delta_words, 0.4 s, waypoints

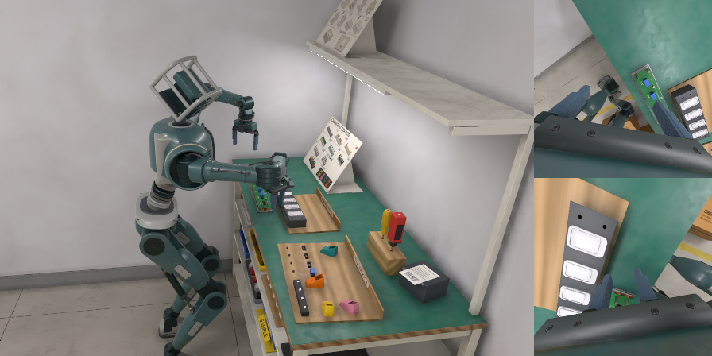R 89 914 1697, 0 100 0, -70 0 -72, 38. L -69 785 2054, 0 100 0, 84 -1 -54, 110. Base. Camera 997, 2 42 91, 100 -5 0

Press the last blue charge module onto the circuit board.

R right 27 down 3 near 82 cw 31 L right 0 B500500500
